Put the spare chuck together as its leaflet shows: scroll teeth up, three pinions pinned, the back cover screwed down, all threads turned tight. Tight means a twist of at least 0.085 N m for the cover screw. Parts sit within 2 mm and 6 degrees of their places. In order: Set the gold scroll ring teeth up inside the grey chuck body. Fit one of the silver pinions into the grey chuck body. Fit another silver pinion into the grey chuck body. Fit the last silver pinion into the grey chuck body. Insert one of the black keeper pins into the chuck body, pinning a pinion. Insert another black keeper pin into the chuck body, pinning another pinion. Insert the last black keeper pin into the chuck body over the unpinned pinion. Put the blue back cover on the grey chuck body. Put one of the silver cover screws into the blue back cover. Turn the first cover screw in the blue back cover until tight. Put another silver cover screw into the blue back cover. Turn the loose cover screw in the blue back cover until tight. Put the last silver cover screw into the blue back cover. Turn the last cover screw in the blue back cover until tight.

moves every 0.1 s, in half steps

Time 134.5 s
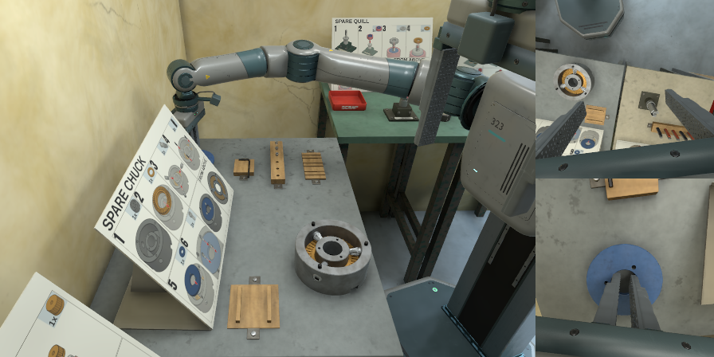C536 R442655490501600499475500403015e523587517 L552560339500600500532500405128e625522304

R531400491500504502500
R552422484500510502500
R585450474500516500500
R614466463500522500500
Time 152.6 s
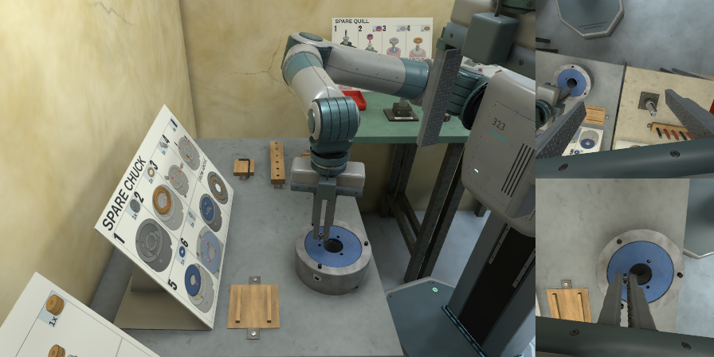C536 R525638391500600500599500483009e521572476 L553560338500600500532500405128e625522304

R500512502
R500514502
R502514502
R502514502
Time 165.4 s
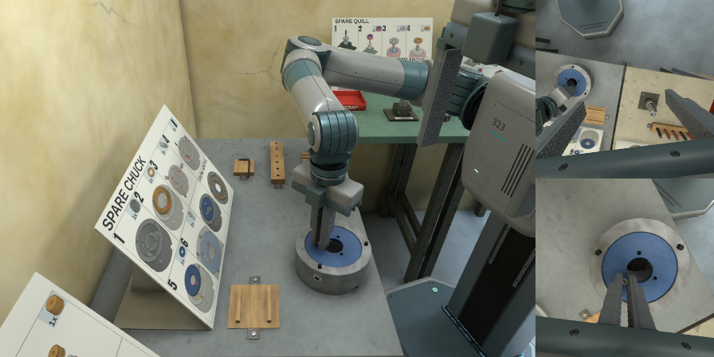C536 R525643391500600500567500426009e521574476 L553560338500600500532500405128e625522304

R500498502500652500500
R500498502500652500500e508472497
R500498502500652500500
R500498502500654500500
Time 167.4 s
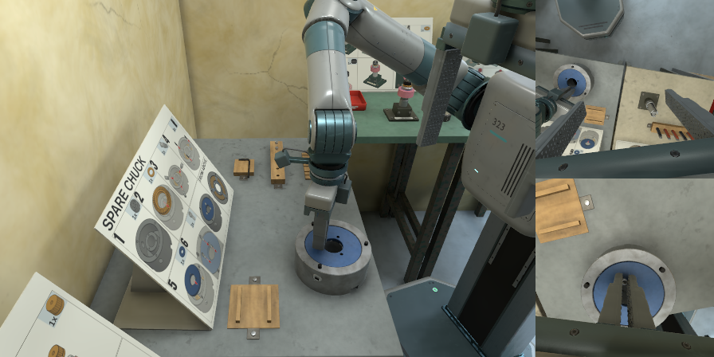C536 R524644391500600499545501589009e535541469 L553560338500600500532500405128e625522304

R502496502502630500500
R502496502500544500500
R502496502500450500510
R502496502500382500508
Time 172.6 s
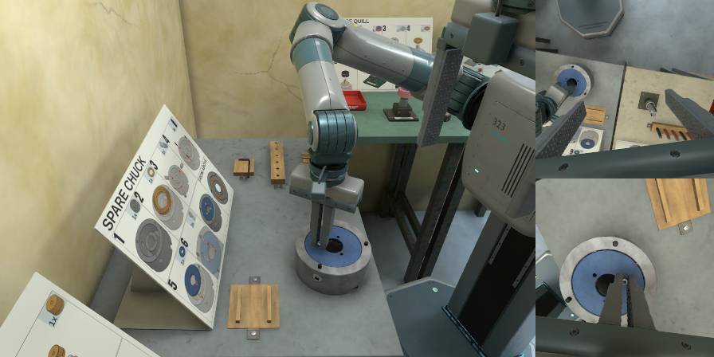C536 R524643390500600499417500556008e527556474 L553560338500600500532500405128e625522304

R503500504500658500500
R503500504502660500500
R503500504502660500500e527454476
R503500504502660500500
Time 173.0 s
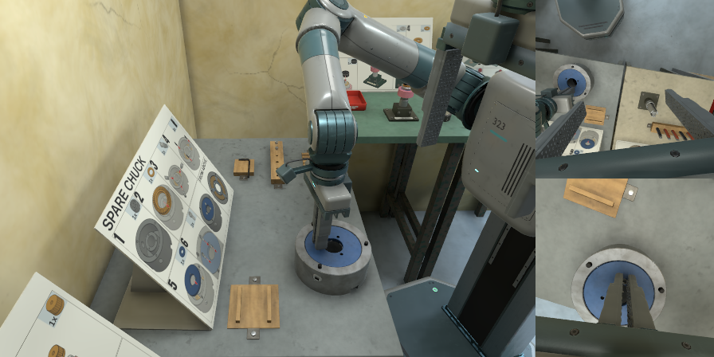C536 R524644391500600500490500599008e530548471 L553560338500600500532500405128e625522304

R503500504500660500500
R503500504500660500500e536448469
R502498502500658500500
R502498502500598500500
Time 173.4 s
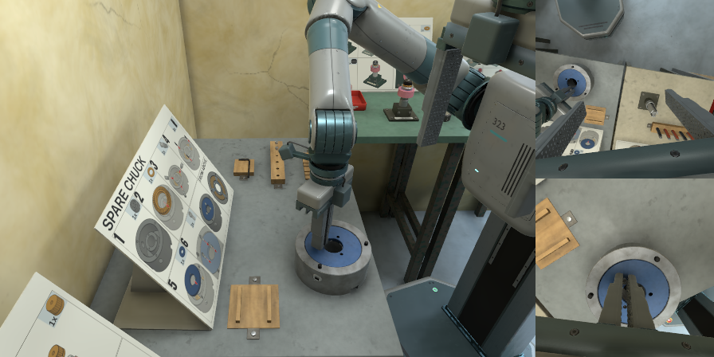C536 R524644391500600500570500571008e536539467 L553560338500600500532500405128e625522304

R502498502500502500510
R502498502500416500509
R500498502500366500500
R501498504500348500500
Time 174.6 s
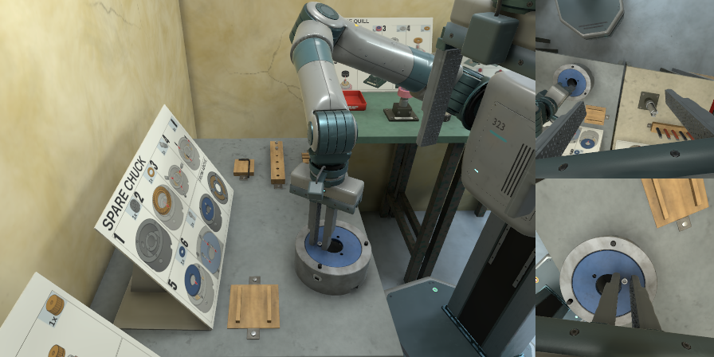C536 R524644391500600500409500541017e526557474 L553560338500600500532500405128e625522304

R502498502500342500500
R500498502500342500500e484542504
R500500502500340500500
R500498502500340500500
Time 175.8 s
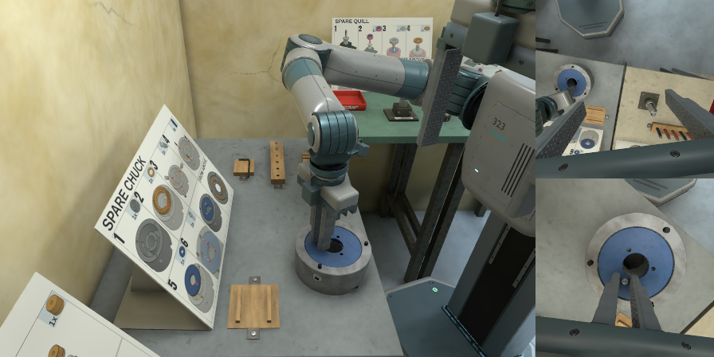C536 R525644391500600500557500418017e520574476 L553560338500600500532500405128e625522304

R500498502500348500500
R500498502500376500483
R502498502500460500500e500504498
R502498502500548502500
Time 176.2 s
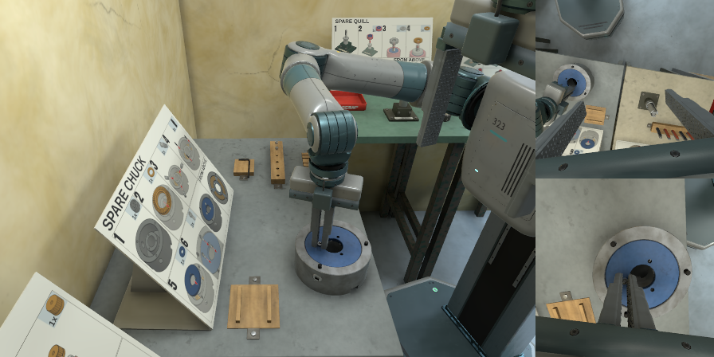C536 R525644391500600500596500472008e520577476 L553560338500600500532500405128e625522304

R502500502500612502500
R502500502500640500500
R502500502500648500500e506476497
R502500502500652500500
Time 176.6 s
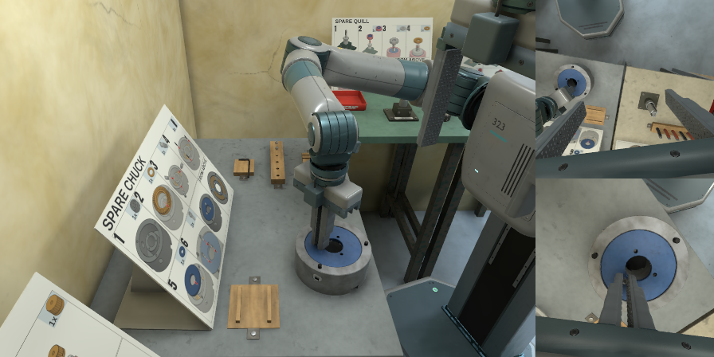C536 R525644391500600500558500418008e521574476 L553560338500600500532500405128e625522304

R502500502500652500500
R502500502500652500500
R500500502500654500500e508474497
R500500502500656500500
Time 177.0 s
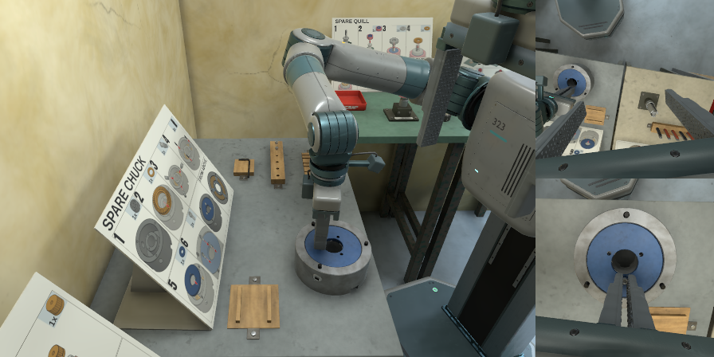C536 R525644391500600500477500403008e522569475 L553560338500600500532500405128e625522304

R500500502500658500500
R501500504500658500500e510468497
R503500504500658500500
R503500504500658502500
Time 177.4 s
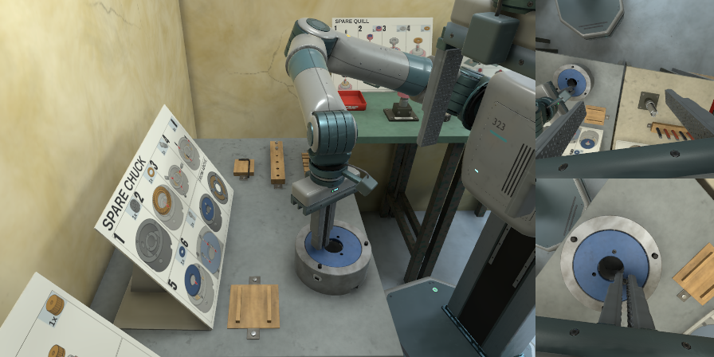C536 R525644391500600500411500455008e523564475 L553560338500600500532500405128e625522304

R503500504500660502500
R503500504500660500500e515464490
R503500504500660500500
R503500504500660500500
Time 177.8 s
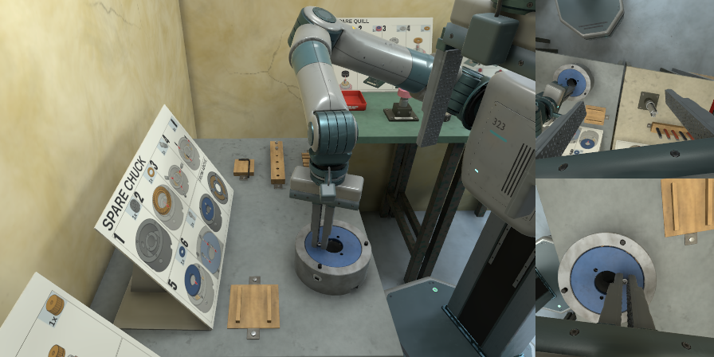C536 R524644391500600500408500540008e526558474 L553560338500600500532500405128e625522304

R503500504500658500500e520458483
R503500504500658500500
R503500504500658500500
R503500504500660500500
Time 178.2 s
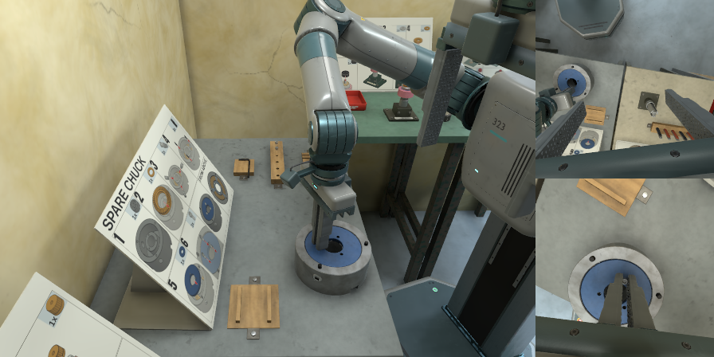C536 R524644391500600499472501596008e529550472 L553560338500600500532500405128e625522304

R503500504502660500500e529452474
R502498502502660500500
R502500502502660500500
R500498502500470500500
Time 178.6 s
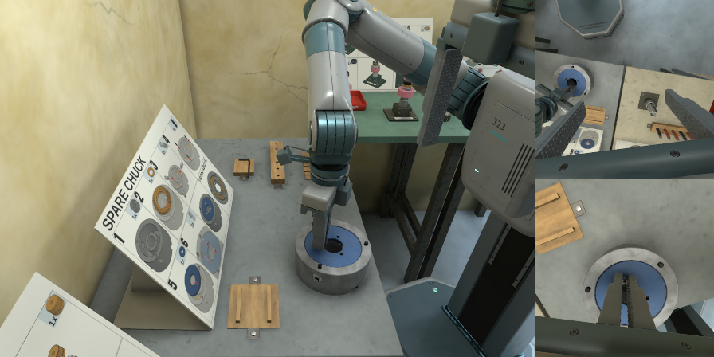C536 R525644391500600500557500582009e534542468 L553560338500600500532500405128e625522304

hold
R500498502498392500500
hold
R500498502
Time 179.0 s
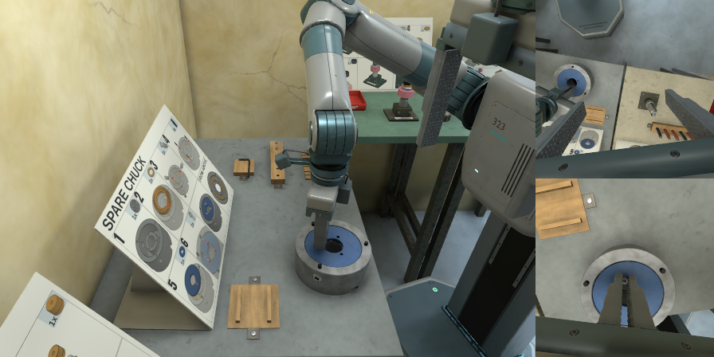C536 R525644391500600500531500595008e532546470 L553560338500600500532500405128e625522304

R500498502500478502510
R500498502500446502509
R502498502500406500500
R500498502500378500500e478540513
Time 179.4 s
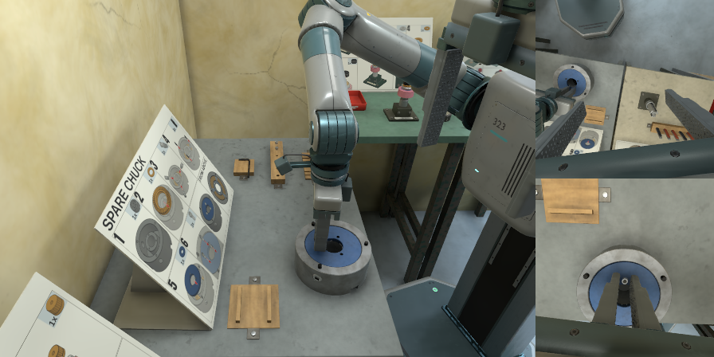C536 R525644391500600500503500600017e530548471 L553560338500600500532500405128e625522304

R501498504500366500500
R500500502498362502500
R502500502500360500500
R501500504500360502500e481542509
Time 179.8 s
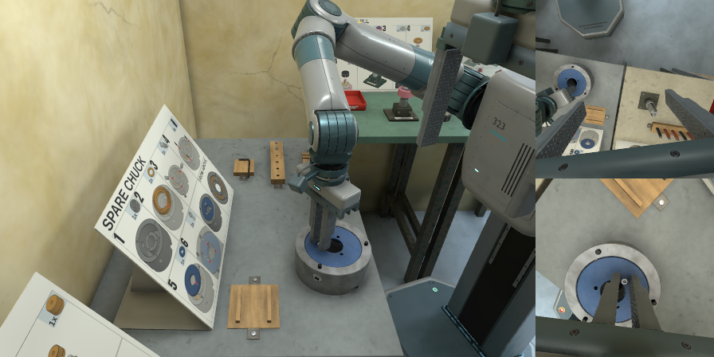C536 R525644391500600499434500575017e527555474 L553560338500600500532500405128e625522304

R500498502500386500483
R500498502500464500500
R500498502500546500500
R500498502500606500500e513474492
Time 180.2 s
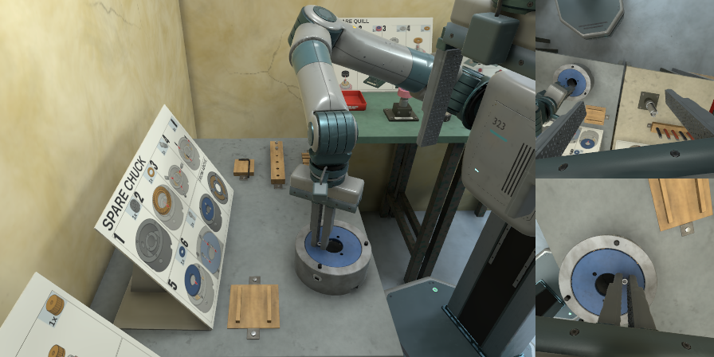C536 R525644391500600500412500548009e526558474 L553560338500600500532500405128e625522303

R500498502500632500500
R500498502500640500500
R501498504500642500500e520458485
R501500504500642500500
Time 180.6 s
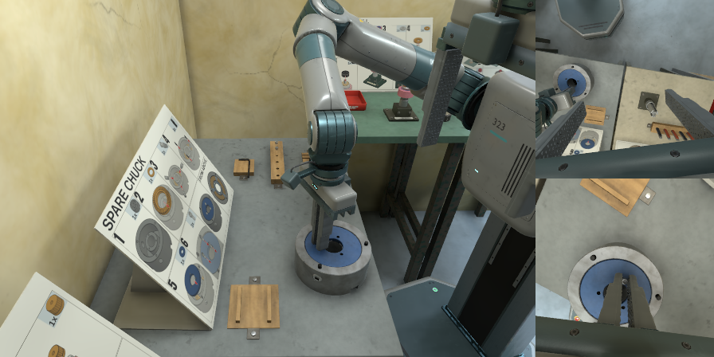C536 R524644391500600499467501595009e529552473 L553560338500600500532500405128e625522304

R501500504500642500500
R501500504500642500500
R503500504500642500500
R503500504500642500500e532454471
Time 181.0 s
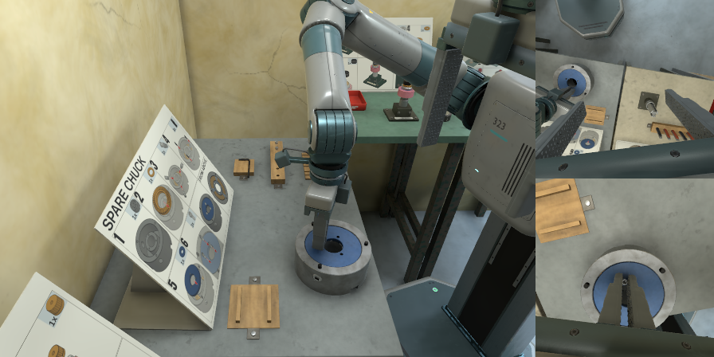C536 R524644391500600499544501590009e532545470 L553560338500600500532500405128e625522303

R502500502500630500500
R502500502500590500500
R502500502500550500510
R500500502500518498509
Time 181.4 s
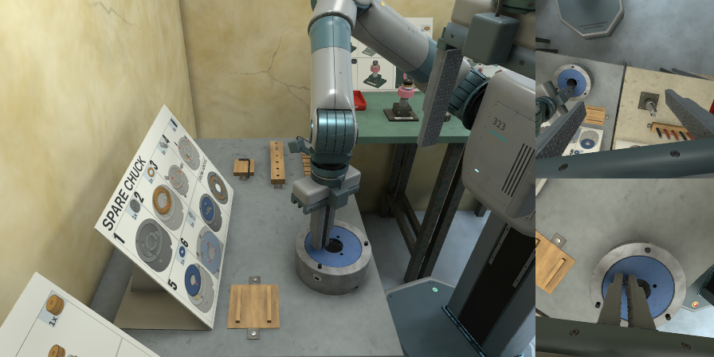C536 R524644391499600499586501552019e537538467 L553560338500600500532500405128e625522304

R500498502
hold
hold
hold
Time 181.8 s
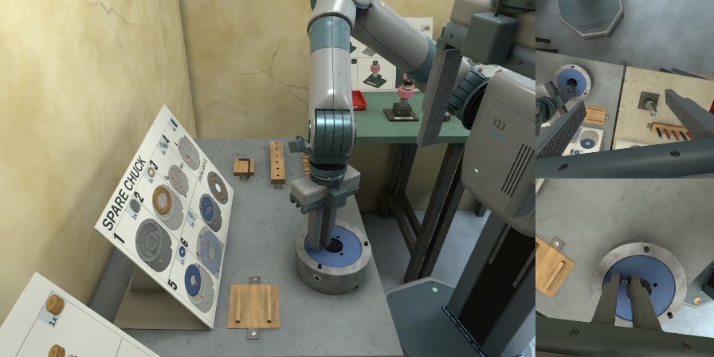C536 R524644391500600499587500550018e537539467 L553560338500600500532500405128e625522304

hold
hold
R501484506500498502500
R500470516500492502500
R496464541500474502500
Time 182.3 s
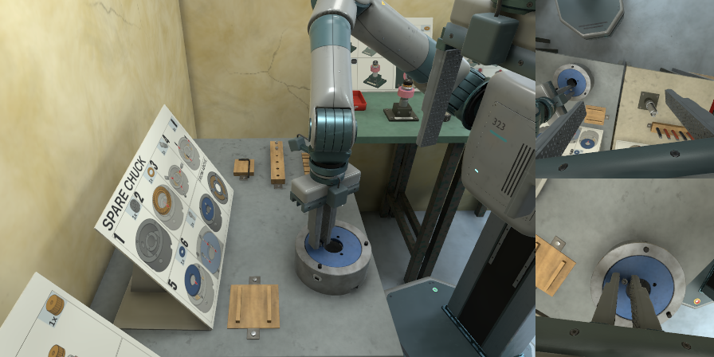C536 R524642391500600499586501551018e537538468 L553560338500600500532500405128e625522304

R492468570502454500500
R485482595502438500500
R484492611502426500500
R483502618500422500500
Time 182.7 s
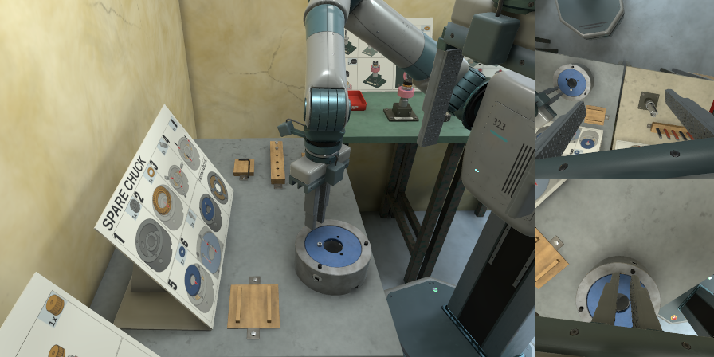C536 R522638404499600500568500574018e536538482 L553560338500600500532500405128e625522304

R483504622500420500503
R483504622500418500500
R483504622502418500500e501538619
R483504620502418500500e507540616
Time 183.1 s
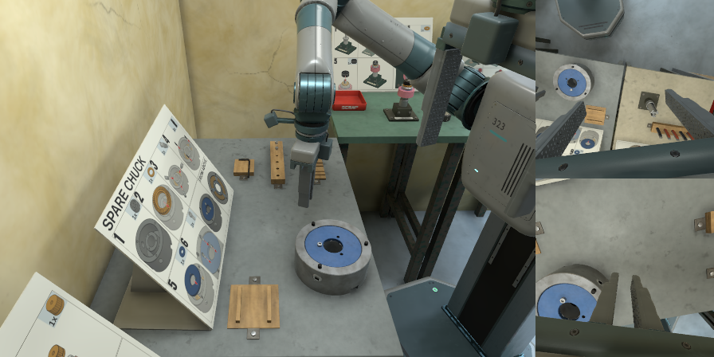C536 R519639423499600499529501596021e534544503 L553560338500600500532500405128e625522304

R483506620502418500500e513540615
R483504620502418500500
R483504620502418500500
R485504619502418500500
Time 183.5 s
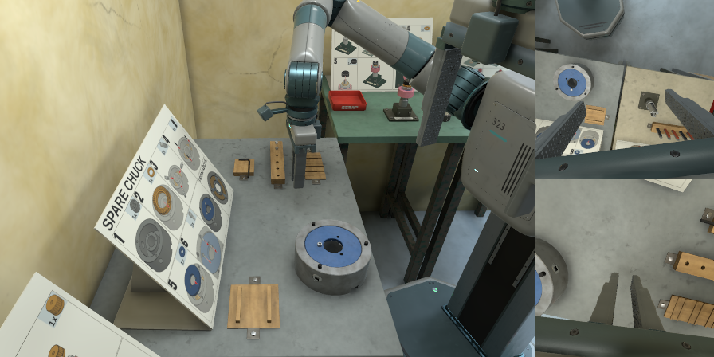C536 R515640442500600500483500599021e537550522 L553560338500600500532500405128e625522304

R483504620500418500500
R483506620500418500500e537550604
R483506620500418500500e543548599
R483504620502418500500
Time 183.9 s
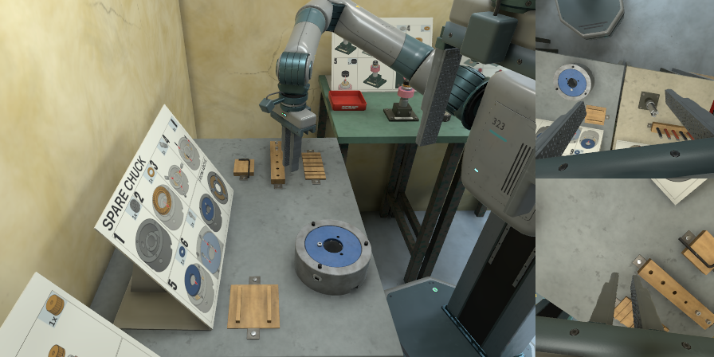C536 R512641461500600499442501581021e542559540 L553560338500600500532500405128e625522304

R485504619502418502503
R485504619502418502500
R483504620502418502500
R483504620502418500500e553548571
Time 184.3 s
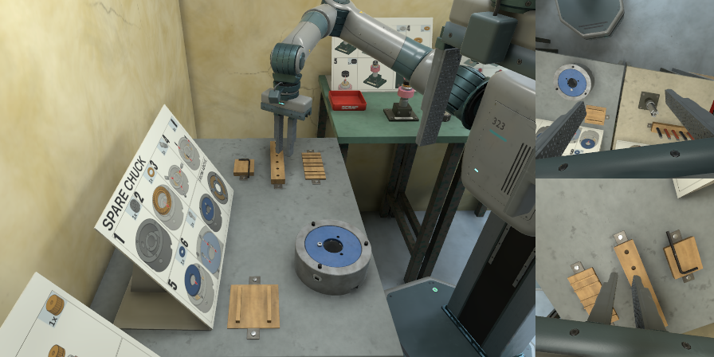C536 R509642480499600499412500548024e551568555 L553560338500600500532500405128e625522304

R483504618502418500500e552544563
R486508611502422500500e551542557
R486514601502430500500e543544548
R491526576502448500500e531536534
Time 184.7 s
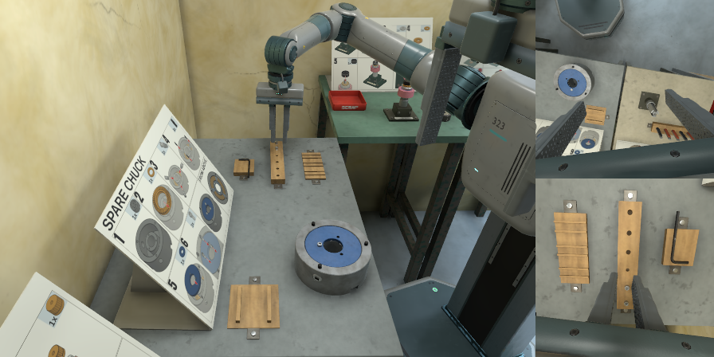C536 R506644499500600499400500506024e559575565 L553560338500600500532500405128e625522304

R495532549502466500500e517526520
R499526522
hold
R502504502
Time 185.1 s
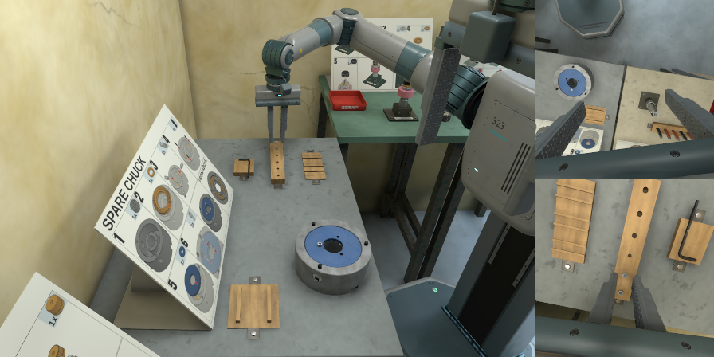C536 R504648505500600500400500491024e562579568 L553560338500600500532500405128e625522303

hold
hold
hold
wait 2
R503496495
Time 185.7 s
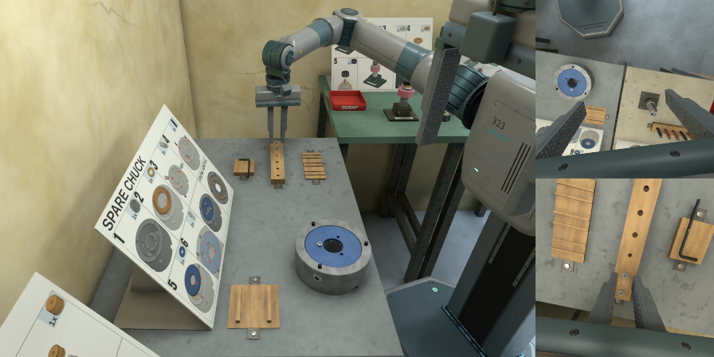C536 R504649505500600500400500491024e562579568 L553560338500600500532500405128e625522303

R503496493
hold
hold
hold
hold
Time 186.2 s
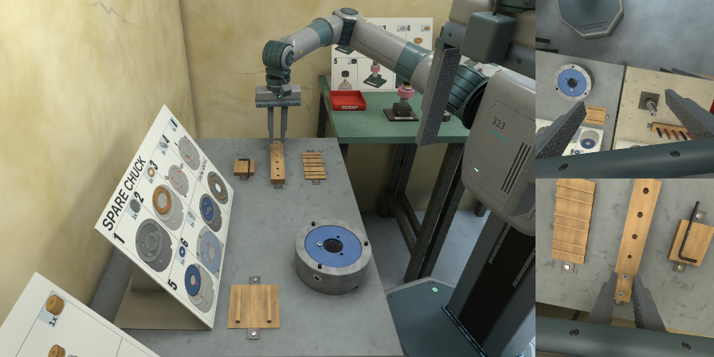C536 R505648504500600500400500491024e561579568 L553560338500600500532500405128e625522304

R502510500
R502524500
R502534500
R500536500e494520499
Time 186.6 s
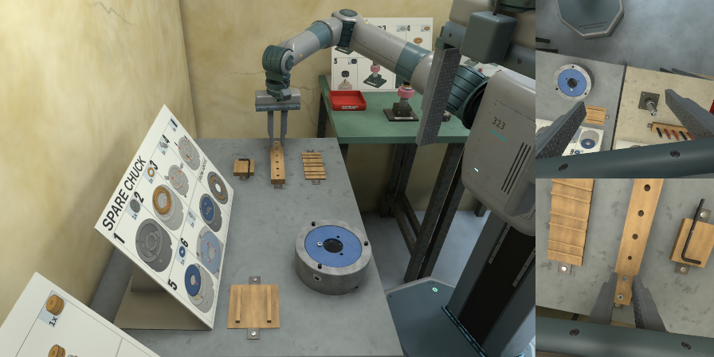C536 R504652504500600500400500491024e561580568 L553560338500600500532500405128e625522304

R502526498e494520499
R502514500
hold
hold
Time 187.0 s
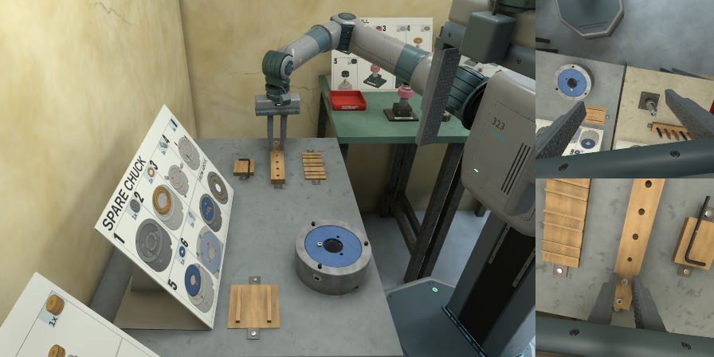C536 R504655505500600500400500491024e561582568 L553560339500600500532500405128e625522304

R502498498500498500500
R502498498500498500476
hold
hold
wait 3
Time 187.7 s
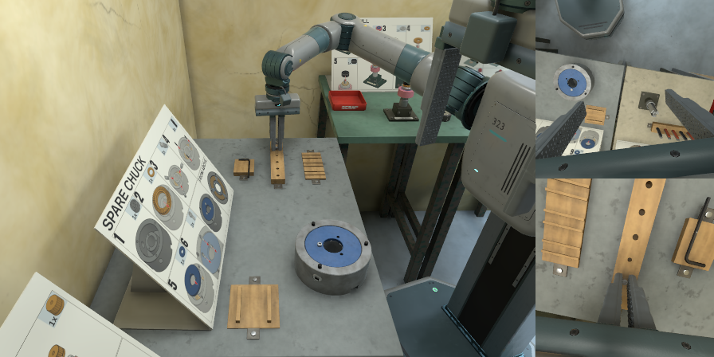C536 R504655504500600500400500490009e561582568 L553560338500600500532500405128e625522304

R504478499
R504458497
R506428487500492500500
R508410471500480502500
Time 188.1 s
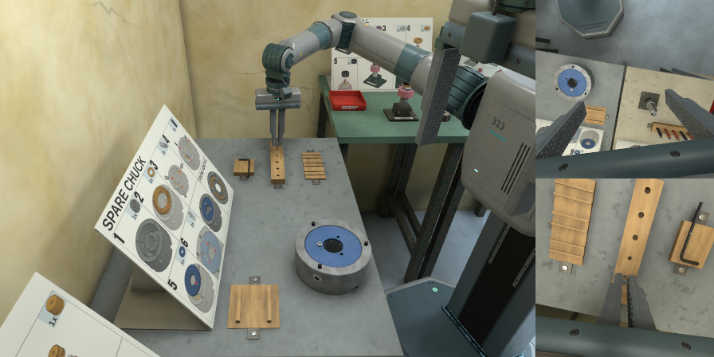C536 R505648504500600500401500489009e561581568 L553560339500600500532500405128e625522304

R516416441500460500500
R524438412500440500500e459452455
R529464391500426500500
R532480382500418500500
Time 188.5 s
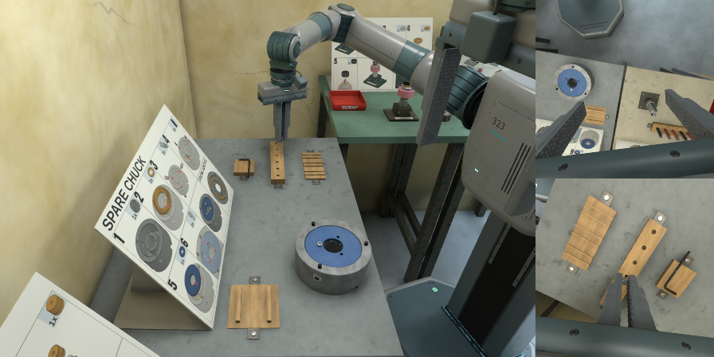C536 R508639490499600500409500458009e556574562 L553560338500600500532500405128e625522304

R533490378500416500500
R533492378500416500500e439464424
R533492378500416500500e440464420
R533494378500416498500e439466414
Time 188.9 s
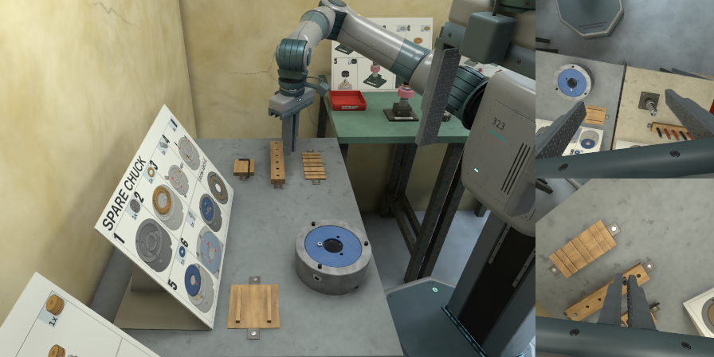C536 R513638471499600501438500421009e547568551 L553560338500600500532500405128e625522304

R533494378500416498500e440470410
R533494378498416498500
R533494378498416500500
R531492378498416500500
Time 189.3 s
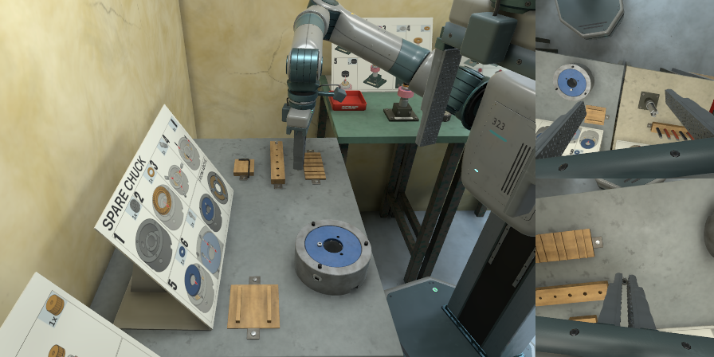C536 R518637452500600500481500402009e538564536 L553560338500600500532500405128e625522304

R531492378498416500500e450484392
R531494378500416500500e453484387
R533494378500414500500e457488385
R533494380500414500500e459498385
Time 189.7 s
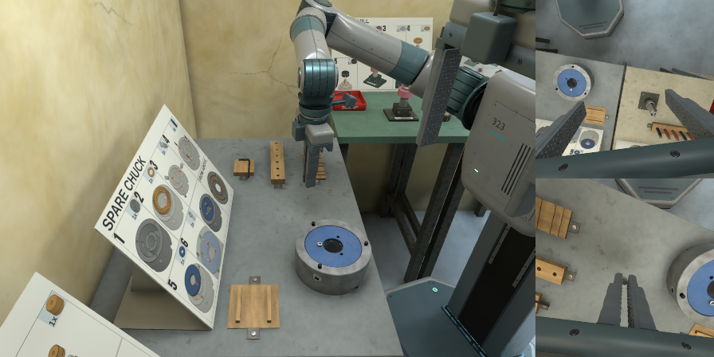C536 R523636432500600501528501404009e530561518 L553560338500600500532500405128e625522304

R531492378498416500500e465500384
R531494380498416500500e469504383
R531494380498416500500e475504380
R533494380500416500500e478508378
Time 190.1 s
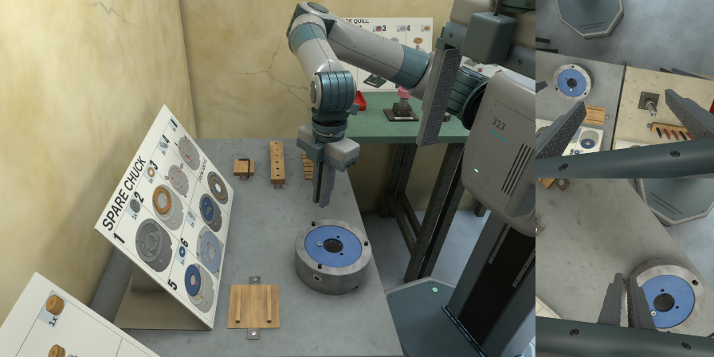C536 R528635413500600500569500427009e525561500 L553560338500600500532500405128e625522304

R531494380500416500500e484510377
R531494380498416500500e489514378
R530494385498418500500e495514383
R529496393498424500500
